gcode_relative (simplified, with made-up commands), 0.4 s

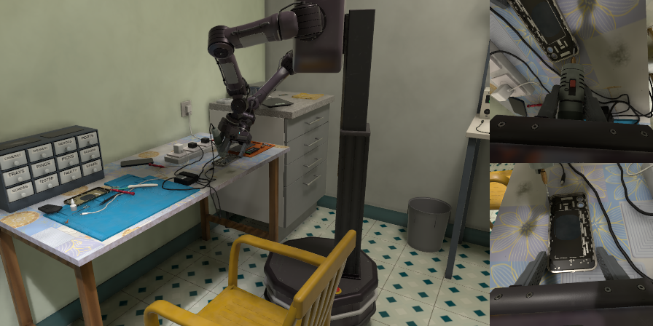R 450 -137 17, 19 69 -70, 96 -27 0, 76. L 459 27 102, 44 8 -90, -62 75 -24, 34. Base. Camera -81 1595 603, 25 -91 -33, -97 -26 -2

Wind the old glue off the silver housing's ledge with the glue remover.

T1 G91 G1 X0.0 Y0.0 Z0.0 A0.0 B0.0 C0.0 S68.7
T2 G91 G1 X1.5 Y5.2 Z0.7 A0.9 B-0.3 C0.0 S0.0
